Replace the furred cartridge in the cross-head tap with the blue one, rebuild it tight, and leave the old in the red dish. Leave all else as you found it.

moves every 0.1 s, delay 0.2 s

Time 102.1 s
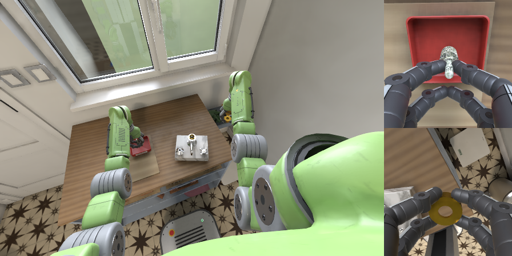C553 R552654382500600500599500489009t521486643i518512644m482514645r482480645e547603305 L420682355500600500595500532003t518511646i518491646m482495645r482505645e438618279

L500504499
hold
L499500498
hold
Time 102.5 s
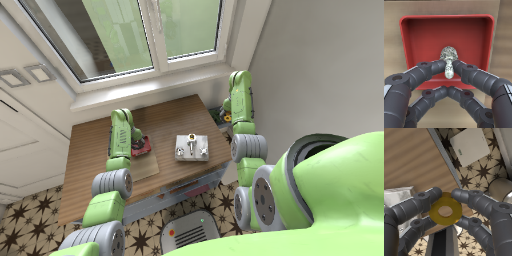C553 R552654382500600500599500489009t521486643i518512644m482514645r482480645e546603305 L420685355500600500595500532003t518511646i518491646m482495645r482505645e437619280

Lt500492497i500514494m500510495r500490495
Lt500497499i500505498m500504498r500496498
L500499499t500501500i500499500m500499500r500501500
Lt500501500m500499500r500501500
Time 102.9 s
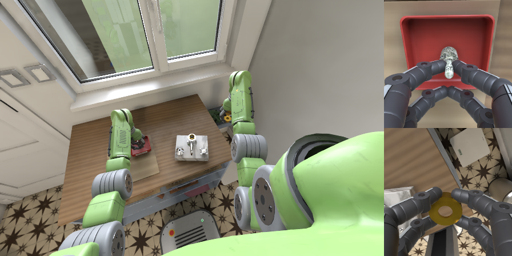C553 R552654382500600500599500489009t521486643i518512644m482514645r482480645e546603305 L420685355500600500595500533005t518512647i518491646m482494646r482506646e437619279

Lt500502500i500498500m500498500r500502500
Lt500502500i500498500m500498500r500502500
Lt500506500i500494500m500493500r500507500
Lt500508500i500490500m500488501r500512501
L500497499t500506500
L500493498m500492501r500508501
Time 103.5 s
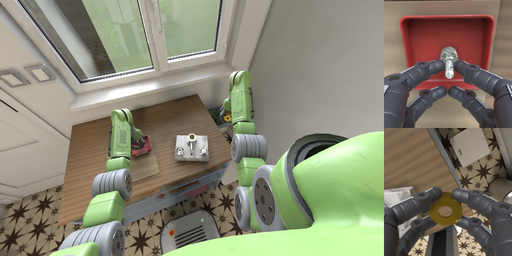C553 R552654382500600500599500489009t521486643i518512644m482514645r482480645e546603305 L420685355500600500595500533014t518516647i518486646m482489646r482511646e437619279

L499487498
L499479498
L498473494
L492473482
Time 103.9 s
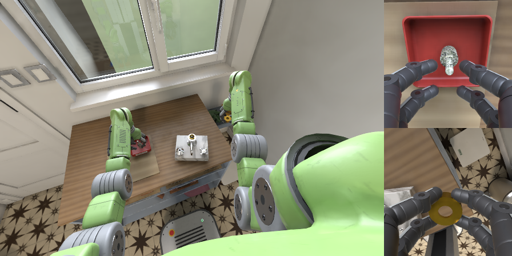C553 R552654382500600500599500489009t521486643i518512644m482514645r482480645e546603305 L420681355500600500595500532026t518521647i518479647m482480647r482520647e437617279

L485478469
L480488457
L477497451
L476503448
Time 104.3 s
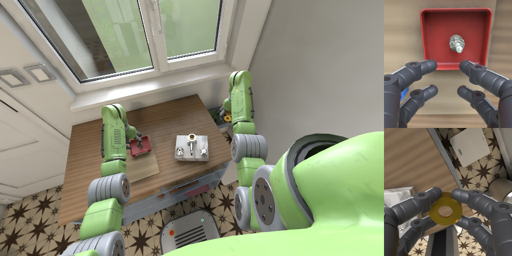C553 R552654382500600500599500488009t521486643i518512644m482514645r482480645e546603305 L415671344500600501595500533026t518521647i518479647m482479647r482521647e437618269

L477506450
L478509454
L481510460
L487509472
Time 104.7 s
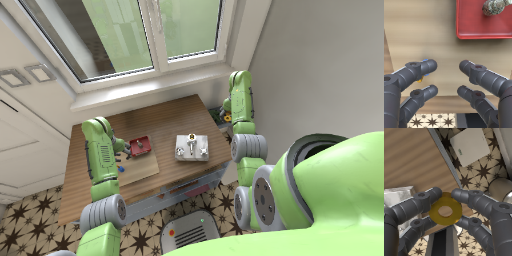C553 R552654382500600500599500488009t521486643i518512644m482514645r482480645e547603306 L407672326500600501595499533026t518521647i518479647m482479647r482521647e437622254

L493507484
L497503493
hold
hold
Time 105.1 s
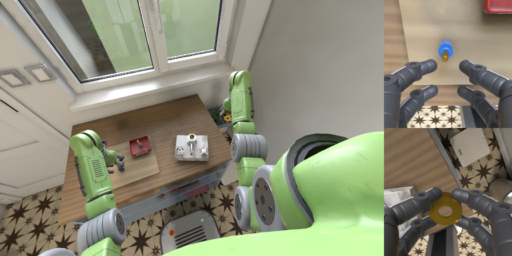C553 R552654382500600500599500489009t521486643i518512644m482514645r482480645e546603306 L402676317500600501595500533026t518521647i518479647m482479647r482521647e438624249

hold
L500500498
hold
L498506500
L496513502t500497500i500502500m500502500r500498500
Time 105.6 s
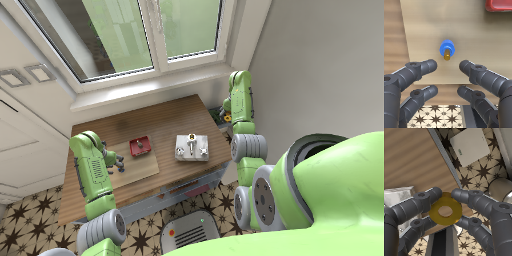C553 R552654382500600500599500489009t521486643i518512644m482514645r482480645e546603305 L402676316500600500595500533026t518521647i518479647m482479647r482521647e438624249

L496518502t500494500i500505500m500505500r500495500
L498517500m500505500r500495500
L500515499t500494500i500505500m500505500r500495500
L500511499t500494500i500505500m500506500r500495500
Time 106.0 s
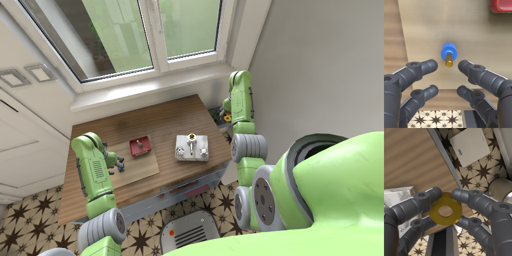C553 R552654382500600500599500489009t521486643i518512644m482514645r482480645e546603306 L400682317500600499595500532020t518517647i518481647m482482647r482518647e437626250

L500507499t500494500i500505500m500505500r500495500
Lt500494500i500505500m500506500r500494500
Lt500494500i500505500m500506500r500494500
Lt500499500i500501500m500506500r500494500
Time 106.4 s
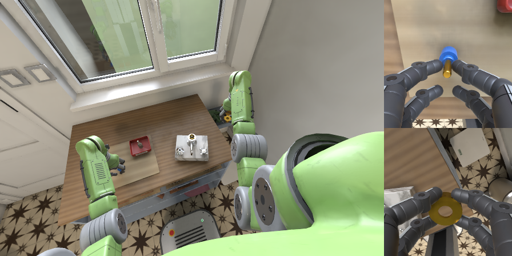C553 R552654382500600500599500489009t521486643i518512644m482514645r482480645e546603306 L400686317500600500595500533008t518510647i518487647m482488647r482512647e437628250

Lt500500499m500506500r500494500
Lt500494497i500508497m500505497r500495497
Lt500488495i500514494m500510494r500490494
Lt500485493i500519491m500515491r500485491
